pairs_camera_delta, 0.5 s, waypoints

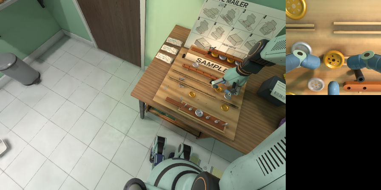R 423 -41 629, 0 41 91, -52 -78 35, 44, tips 0 -30 132, 26 15 132, -26 15 132. Base. Camera 615, 0 -41 -91

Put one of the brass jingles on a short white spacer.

position x=+0 y=+10 z=+22 rotation rx=+0.0 ry=+0.0 rz=+0.0 grip=-6 thumb thumb_x=+0 thumb_y=+5 thumb_z=+0 index index_x=-3 index_y=-2 index_z=+0 middle middle_x=+3 middle_y=-1 middle_z=+0 | base forward=+0 left=+0 turn_left=+0.0
